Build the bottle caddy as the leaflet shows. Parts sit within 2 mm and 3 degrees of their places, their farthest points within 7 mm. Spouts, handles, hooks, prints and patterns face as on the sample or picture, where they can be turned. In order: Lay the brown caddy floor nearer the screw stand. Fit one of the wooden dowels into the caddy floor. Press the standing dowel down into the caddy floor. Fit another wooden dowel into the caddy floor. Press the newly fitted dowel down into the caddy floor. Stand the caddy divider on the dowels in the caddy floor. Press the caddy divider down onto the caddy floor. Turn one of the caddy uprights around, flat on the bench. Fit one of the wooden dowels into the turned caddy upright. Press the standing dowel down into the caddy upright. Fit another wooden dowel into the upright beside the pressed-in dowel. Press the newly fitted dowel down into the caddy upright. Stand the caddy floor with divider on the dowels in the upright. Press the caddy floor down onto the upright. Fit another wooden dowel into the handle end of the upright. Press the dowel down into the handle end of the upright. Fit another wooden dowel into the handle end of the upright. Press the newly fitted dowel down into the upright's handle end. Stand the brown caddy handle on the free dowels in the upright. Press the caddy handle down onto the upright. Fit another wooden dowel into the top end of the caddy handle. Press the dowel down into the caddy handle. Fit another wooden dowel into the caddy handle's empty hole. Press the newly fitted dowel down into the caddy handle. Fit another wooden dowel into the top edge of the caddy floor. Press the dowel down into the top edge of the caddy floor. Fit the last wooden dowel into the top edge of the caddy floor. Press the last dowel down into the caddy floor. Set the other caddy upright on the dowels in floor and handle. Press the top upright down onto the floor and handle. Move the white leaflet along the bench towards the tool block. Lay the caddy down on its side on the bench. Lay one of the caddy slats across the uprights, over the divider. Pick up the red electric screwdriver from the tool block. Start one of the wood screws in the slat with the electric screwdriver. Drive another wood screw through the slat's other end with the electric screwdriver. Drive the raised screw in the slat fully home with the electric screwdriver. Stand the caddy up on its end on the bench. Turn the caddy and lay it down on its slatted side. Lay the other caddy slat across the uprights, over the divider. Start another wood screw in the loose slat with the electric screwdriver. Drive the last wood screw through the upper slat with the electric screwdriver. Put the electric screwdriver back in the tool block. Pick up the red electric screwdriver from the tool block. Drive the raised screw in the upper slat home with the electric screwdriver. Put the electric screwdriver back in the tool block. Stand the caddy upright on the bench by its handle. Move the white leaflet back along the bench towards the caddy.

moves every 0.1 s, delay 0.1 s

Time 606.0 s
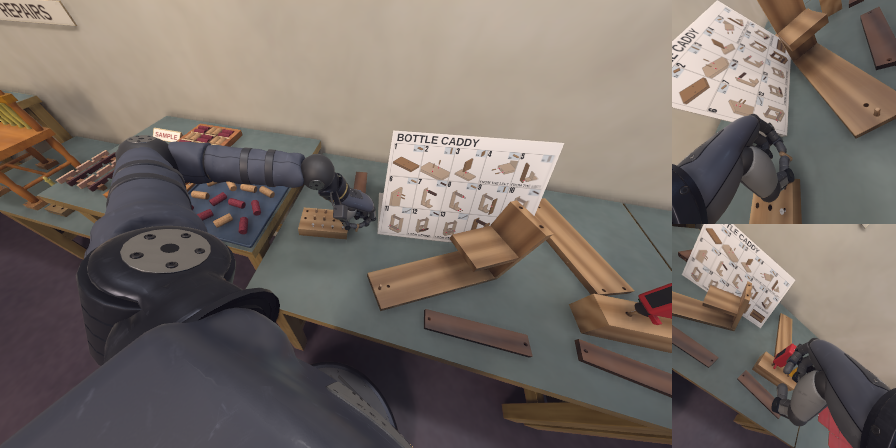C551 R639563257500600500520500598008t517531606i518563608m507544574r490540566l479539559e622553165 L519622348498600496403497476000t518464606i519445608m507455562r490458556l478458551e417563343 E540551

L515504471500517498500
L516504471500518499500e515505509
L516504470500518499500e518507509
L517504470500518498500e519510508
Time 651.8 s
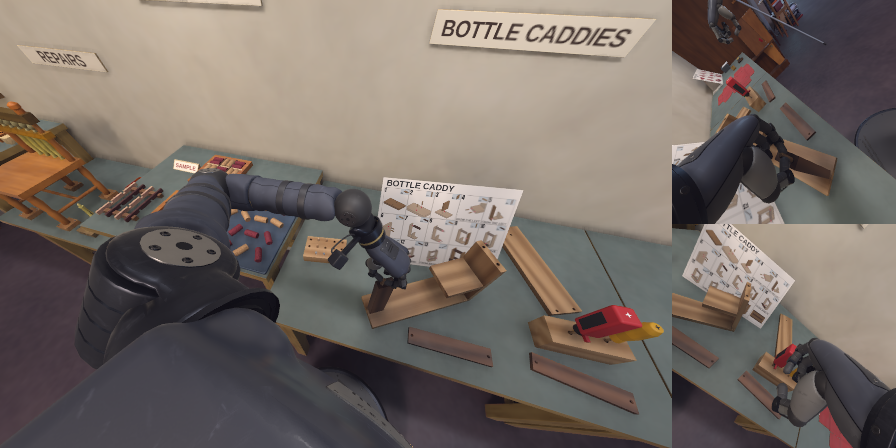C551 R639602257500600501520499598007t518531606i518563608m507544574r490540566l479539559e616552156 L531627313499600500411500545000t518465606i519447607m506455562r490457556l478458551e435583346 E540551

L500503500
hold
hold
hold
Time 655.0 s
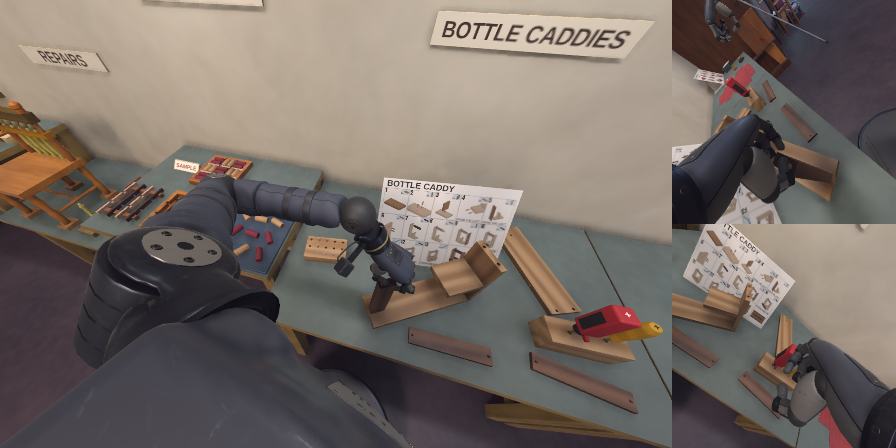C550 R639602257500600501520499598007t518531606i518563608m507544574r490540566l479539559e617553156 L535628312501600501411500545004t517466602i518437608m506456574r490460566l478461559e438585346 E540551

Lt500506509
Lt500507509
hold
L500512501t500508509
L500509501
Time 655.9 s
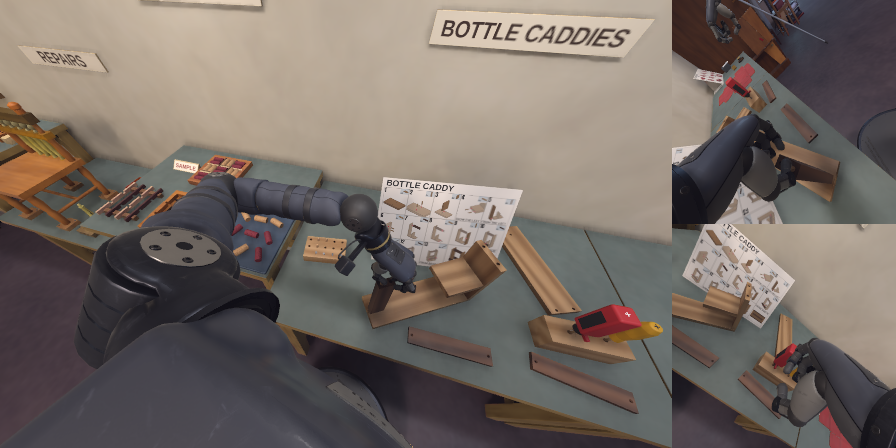C551 R638602257499600501520499598007t518531606i518563608m507544574r490540566l479539559e616552156 L534626311500600500410499545008t518470611i518437608m506456574r490460566l478461559e437584347 E540551

L487485520498495499500t500502499
L482493529497494499500t500495495
L478505536497493500500t500494494
L475514539497492500500t500495495
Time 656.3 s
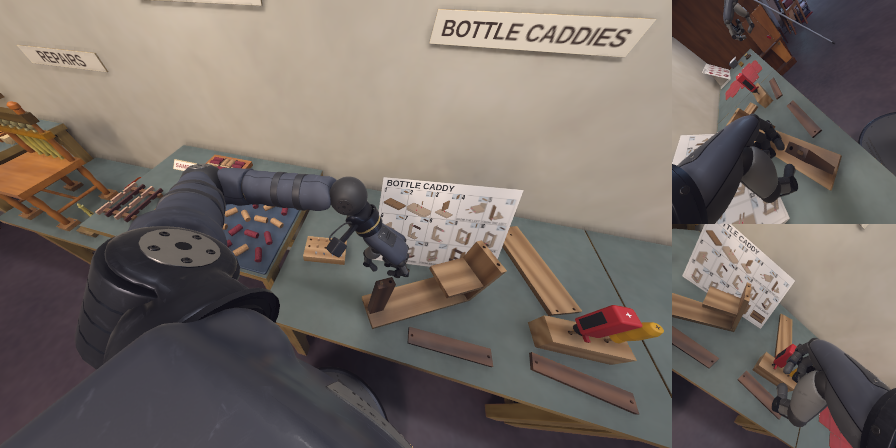C551 R639602257500600501520499598007t518531606i518563608m507544574r490540566l479539559e616552156 L528622321501600497407502538011t518473610i518437608m506456574r490460566l478461559e426577345 E540551

L473520539498492501500
L472524538500491501500
L471526536501491502500
L470527534501491502500
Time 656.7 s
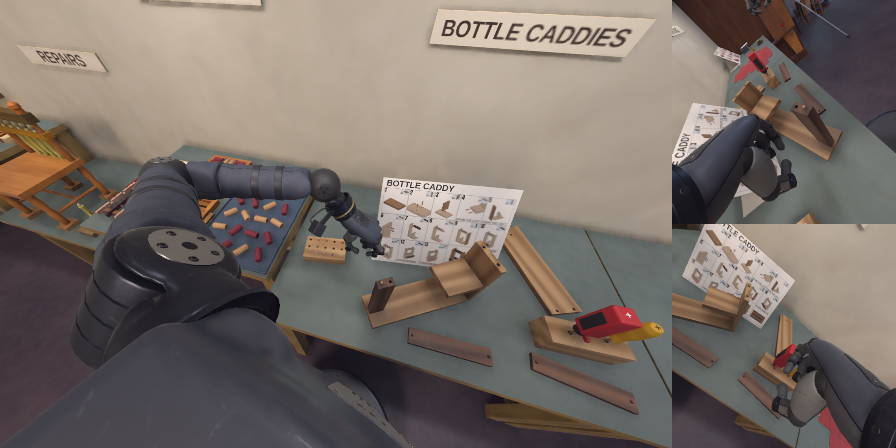C551 R639602257500600501520499598007t518531606i518563608m507544574r490540566l479539559e616552155 L517631337500600495403502525007t518469606i518437608m506456574r490460566l478461559e415570340 E540551

L470528533501491502500
L470529532502491502500
L470529532503491502500
L470530531503491501500
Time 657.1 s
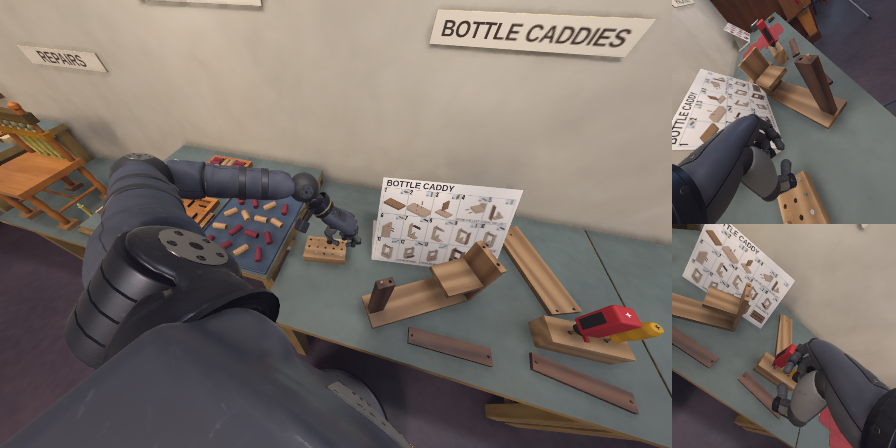C551 R638602257500600501520499598007t518531606i518563608m507544574r490540566l479539559e616552156 L504643352498600497401498512007t518469606i518437608m506456574r490460566l478461559e410567337 E540551

L470532530502490500500
L471533528502489500500
L474533524502489499500
L480532519501489499500
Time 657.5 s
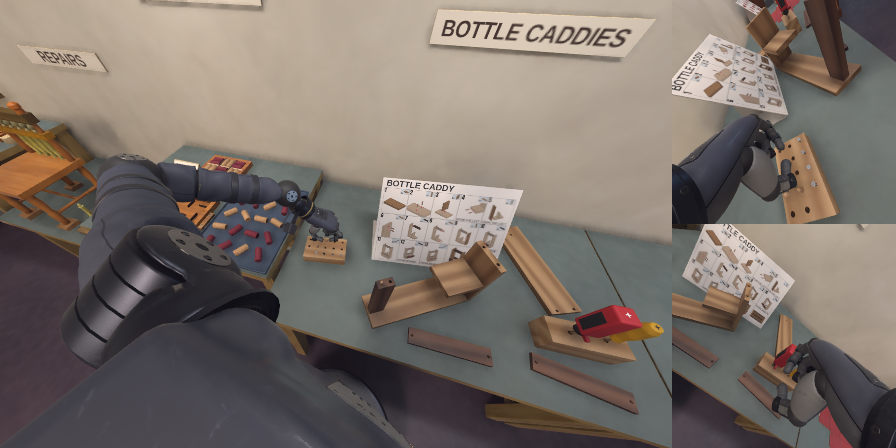C551 R639602257500600501520499598007t518531606i518563608m507544574r490540566l479539559e616552156 L491656365498600499400498497007t518469606i518437608m506456574r490460566l478461559e408568335 E540551

L486527514501491499500
L492519508501494499500
L496510503501496499500e501501501
L498504501
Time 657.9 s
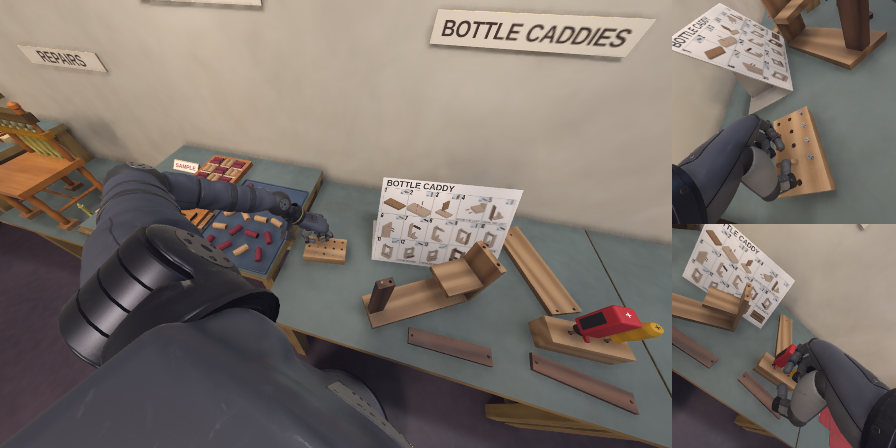C551 R639602257500600501520499598007t518531606i518563608m507544574r490540566l479539559e616553155 L486667369500600500401500485007t518469606i518437608m506456574r490460566l478461559e409571335 E540551

hold
hold
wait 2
L500502499
L500505499500501500500
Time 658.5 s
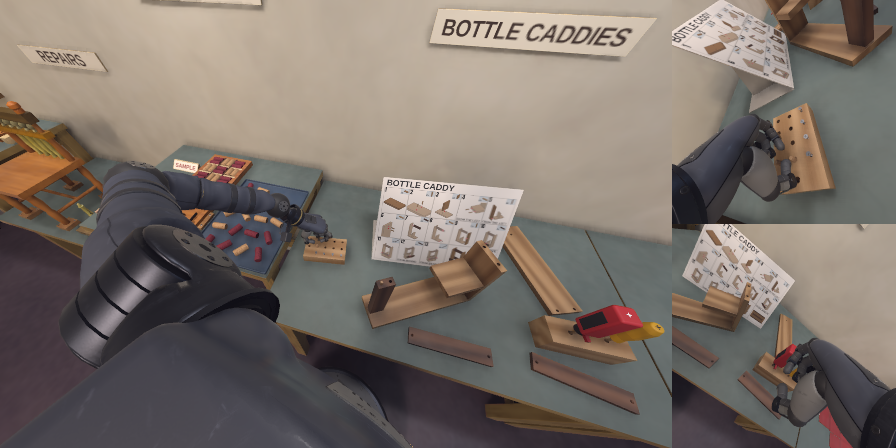C551 R639601257500600501520499598007t518531606i518563608m507544574r490540566l479539559e616552156 L486667370500600500401500484007t518469606i518437608m506456574r490460566l478461559e409570335 E540551

L500508499
L500509499
L500510500499500500500
L500509500
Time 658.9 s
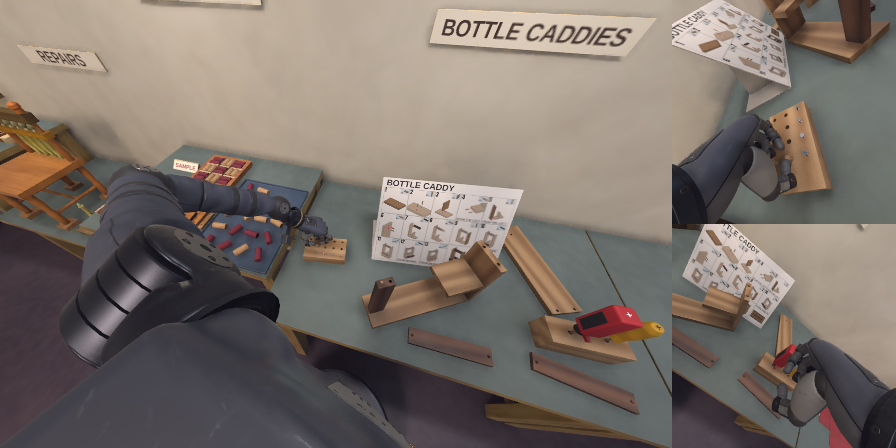C551 R638602257500600501520499598007t518531606i518563608m507544574r490540566l479539559e616552156 L485670369500600500401500485007t518469606i518437608m506456574r490460566l478461559e410573335 E540551

L500507500
L499505500
hold
hold
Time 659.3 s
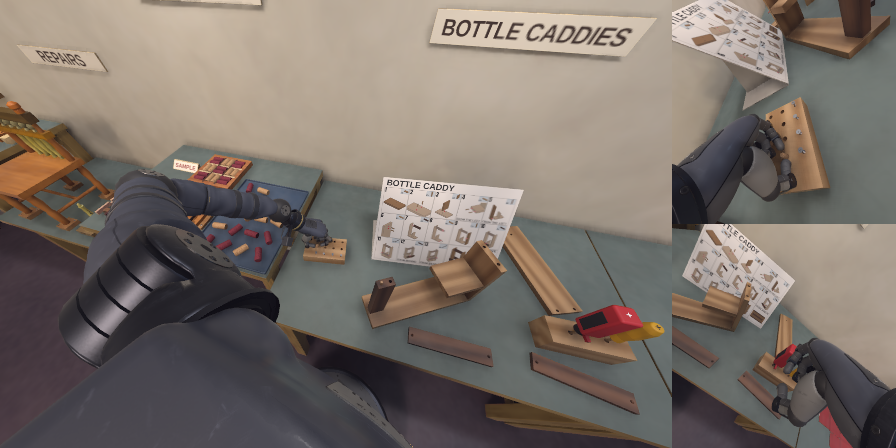C551 R638602257500600501520499598007t518531606i518563608m507544574r490540566l479539559e616552156 L485673369500600499401500485007t518469606i518438608m506456574r490460566l478461559e410575335 E540551

Lt500498500i501504500
L500501500t500497500i501505500
hold
Lt499497500i500505500
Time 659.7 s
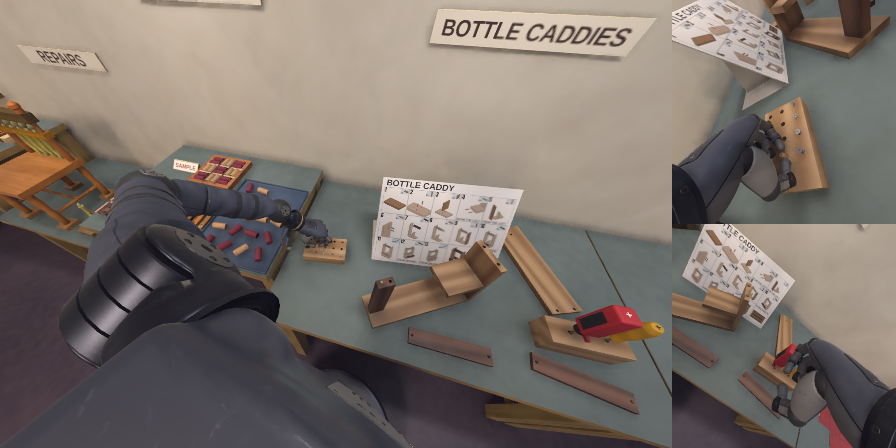C551 R638602257500600501520499598007t518531606i518563608m507544574r490540566l479539559e616552156 L485673369500600499401500485003t518467606i519441608m506456574r490460566l478461559e410575335 E540551

Li500505500
Lt500497500
Lt500501499i500501500
Lt501499498i501502499m500500499r500500499l501500499
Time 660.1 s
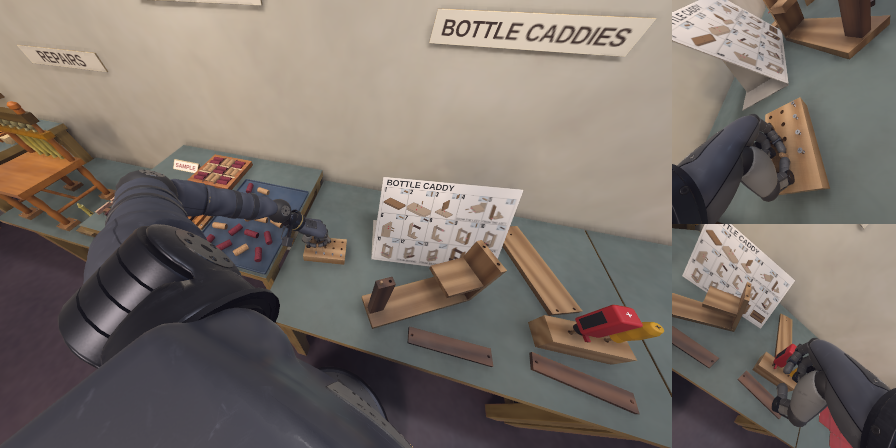C551 R638602257500600501520499598007t518531606i518563608m507544574r490540566l479539559e616552156 L486673370500600499401500485000t517465607i519445608m506456574r490460566l478461559e410575335 E540551

Lt501497498i501503498m500500497r500500497l501500497
hold
Lt500496499i500504499m500500497r500500497
Li500504499m500500497r500500497l501500498
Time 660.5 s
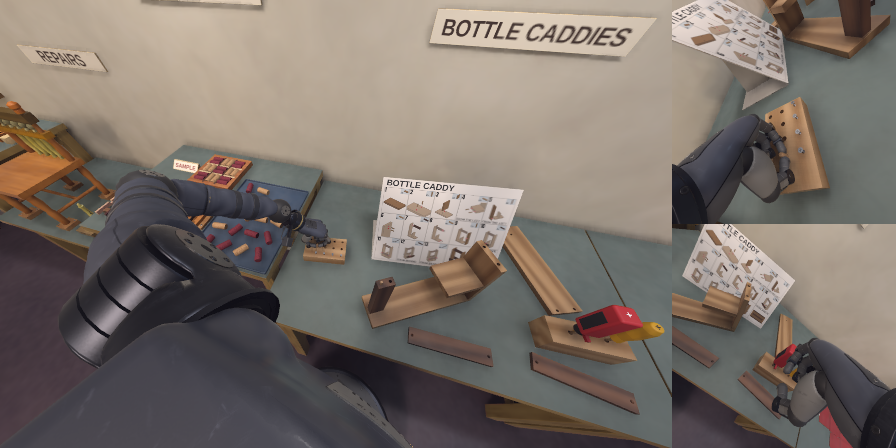C551 R638602257500600501520499598007t518531606i518563608m507544574r490540566l479539559e616552156 L485673369500600499401500485000t518465606i519445607m507456572r490460563l479461557e410575335 E540551

Lm500500497l501499498
Lt501496498m500500497r500500497l500499498
Lm500500497l500500498
Lm500500497r500499497l500500498
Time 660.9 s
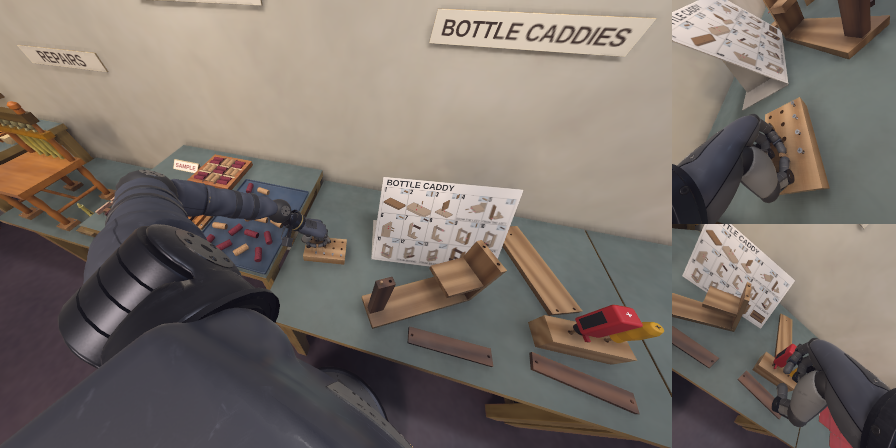C551 R638602257500600501520499598007t518531606i518563608m507544574r490540566l479539559e616552156 L485673369500600499401500485000t518465606i519446607m507456568r490460560l479460554e410575335 E540551

hold
Lt500496498m500500497r500499498l500499498
hold
hold
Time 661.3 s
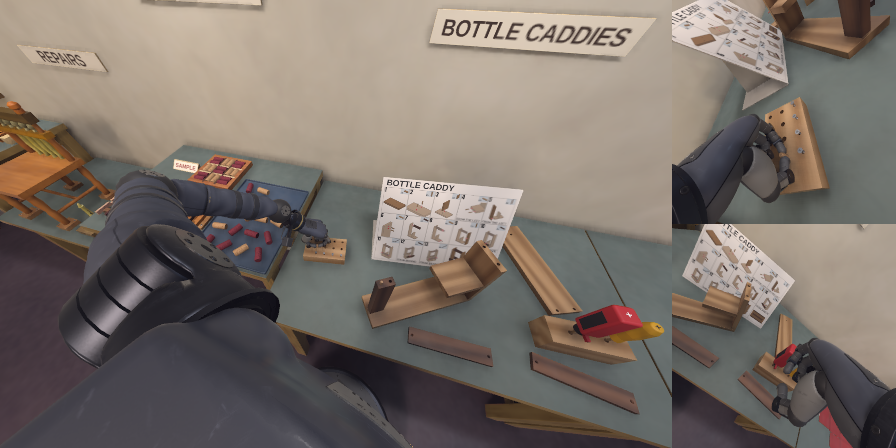C551 R638602257500600501520499598007t518531606i518563608m507544574r490540566l479539559e616552156 L485673369500600499401500485000t518465606i519446607m507456564r490459557l479460552e410575335 E540551

L500499500i501504498m500499499r499499499l500499499
L500497500
L500494500
L500491500r500499499
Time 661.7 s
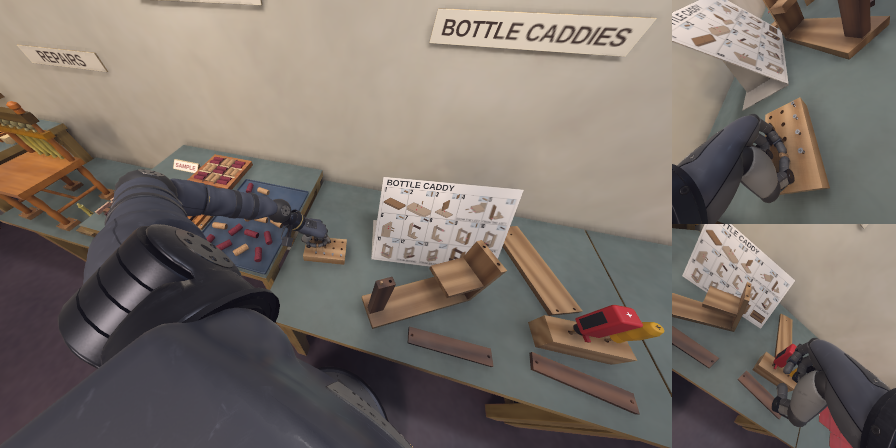C551 R638602257500600501520499598007t518531606i518563608m507544574r490540566l479539559e616552155 L485672369500600499401500485000t518464606i519446608m507455563r490458556l478458551e410574335 E540551

L500488500
L500484500
L501480499500502500500
L504476497500505500500
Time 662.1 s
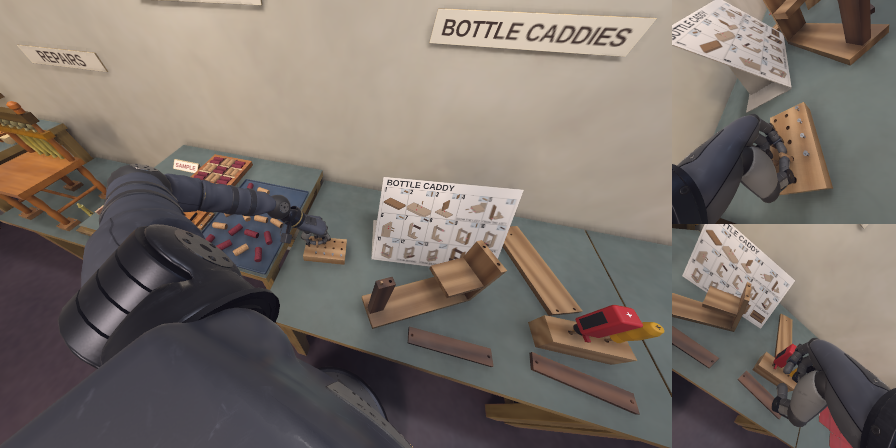C551 R639602257500600501520499598007t518531606i518563608m507544574r490540566l479539559e616552156 L485666369500600500401500485000t518464606i519446607m507455563r490457556l478458551e408569335 E540551

L510471492500509500500
L517468486500512500500
L524467479499514500500
L529467474499516501500
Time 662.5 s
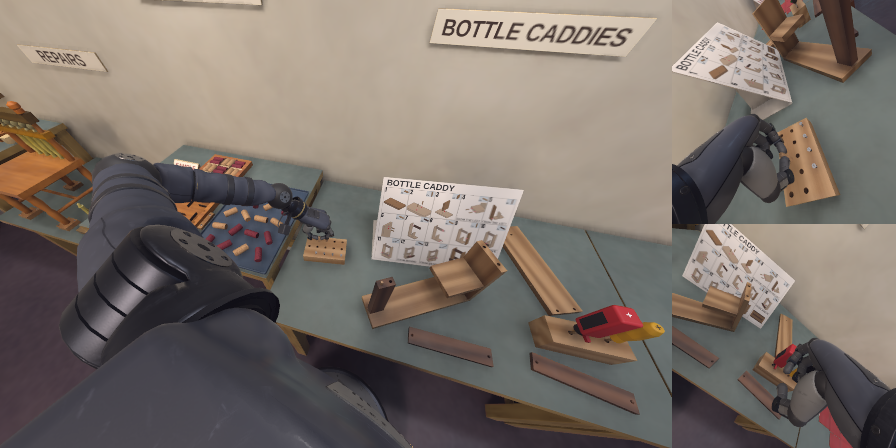C551 R639601257500600501520499598007t518531606i518563608m507544574r490540566l479539559e616552156 L491654365500600500400500500000t518464606i519446607m507455563r490457556l478458551e407565335 E540551

L532468471499517500500
L532470469499516499500
L532472467500516499500
L531472465500517499500e516509510
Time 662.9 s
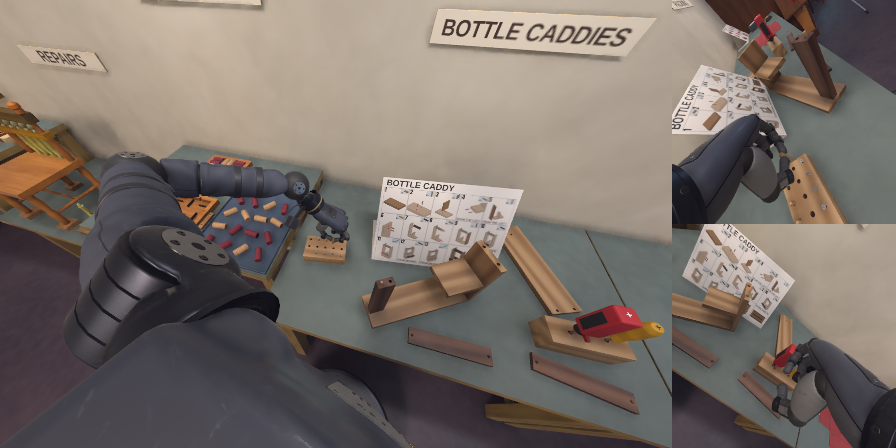C551 R638602257500600501520499598007t518531606i518563608m507544574r490540566l479539559e616552156 L504640352500600499403500524000t518464606i519446607m507455563r490457556l478458551e411568338 E540551

L531473464499518499500e521511512
L531475465498518500500
L532476464498518500500
L532477464499518500500
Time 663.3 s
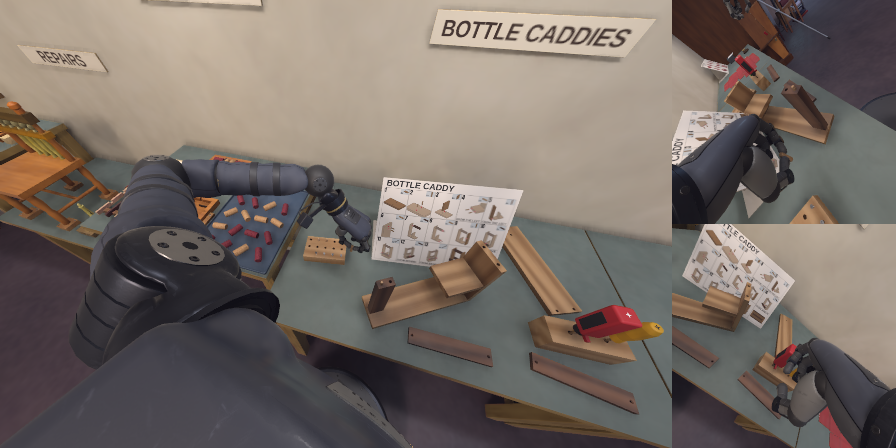C551 R639602257500600501520499598007t518531606i518563608m507544574r490540566l479539559e616552156 L518630337500600498412501548000t518464606i519446607m507455563r490457556l478458551e422574343 E540551

L532480463499516500500
L531484462500515500500
L527491466501514500500
L522497472501512499500
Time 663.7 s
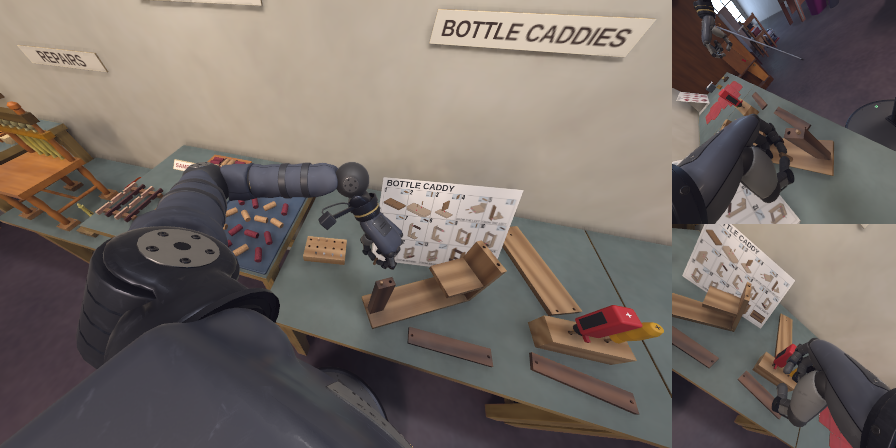C551 R638602257500600501520500598007t518531606i518563608m507544574r490540566l479539559e616552156 L531622321500600498427501568000t518464606i519446607m507455563r490457556l478458551e439581348 E540551

L514502481501508499500
L508504489501505499500
hold
L500501499500501500500
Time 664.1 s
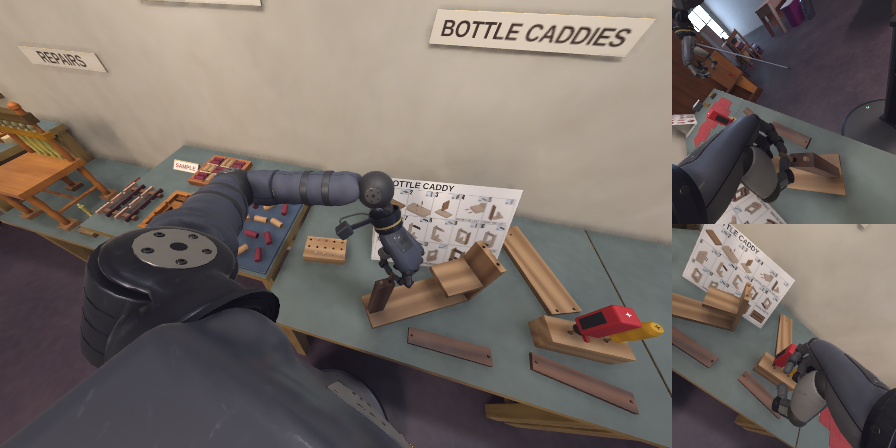C551 R638602257500600501520499598007t518531606i518563608m507544574r490540566l479539559e616552156 L537622314500600500435500576000t518464606i519446607m507455563r490457556l478458551e446584349 E540551

hold
hold
hold
L500502500
L501505500
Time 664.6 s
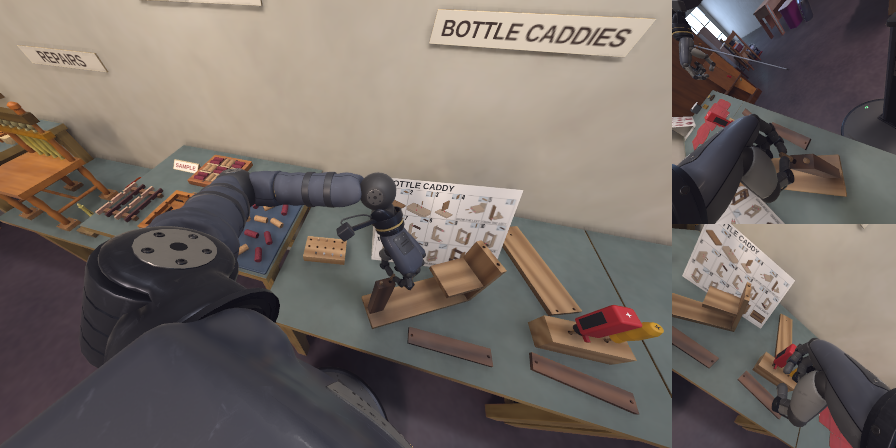C551 R638602257500600501520499598007t518531606i518563608m507544574r490540566l479539559e616552156 L536623314500600500435500576000t518464606i519446607m507455563r490457556l478458551e446585349 E540551

L501507500e500499501
L501507501
L501506501
L500505500t501497499i501505497r500499500
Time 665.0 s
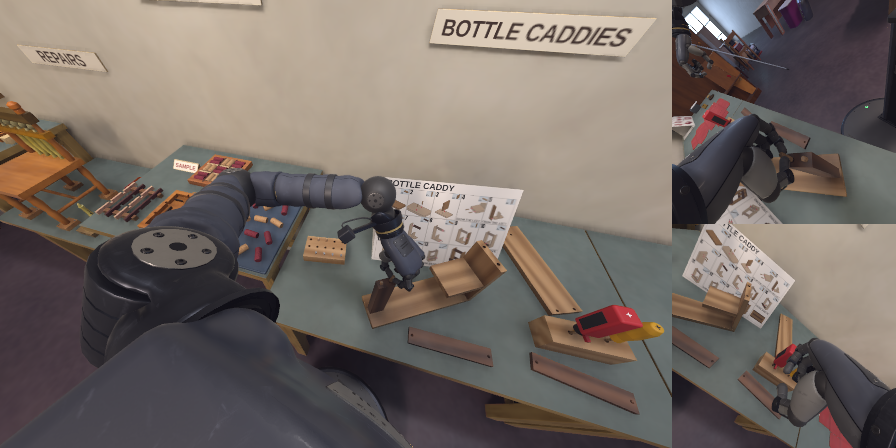C551 R638602257500600501520499598007t518531606i518563608m507544574r490540566l479539559e616552156 L537626314500600500435500576000t518464606i519446607m507455563r490457556l478458551e446584349 E540551

L499505500
L499505500
hold
hold
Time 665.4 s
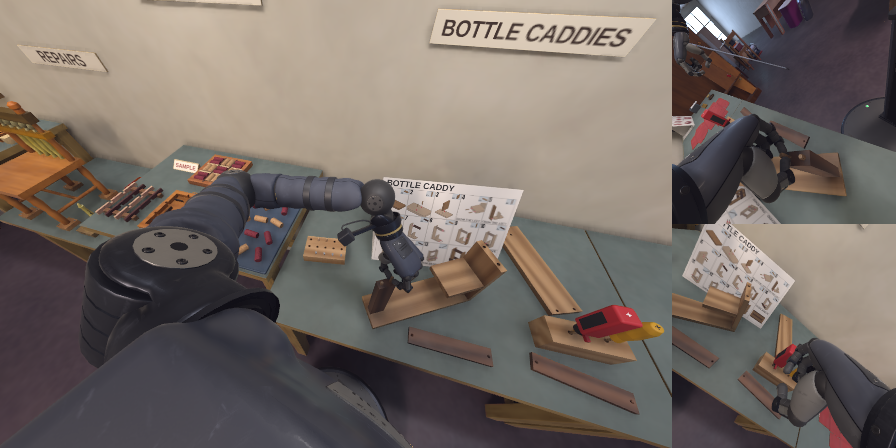C551 R639602257500600501520499598007t518531606i518563608m507544574r490540566l479539559e616552156 L537627314500600500435500576000t518466606i519446607m507455563r490457556l478458551e446585349 E540551

L500501500
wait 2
Lt500498499i500502499
Lt500500501i500501500
Lt500502500i500498500
Lt500503501i500497500
Lt500504500i500496500
Lt500504500i500496500
Lt500501499i499495500m500501505r500502504l500501504
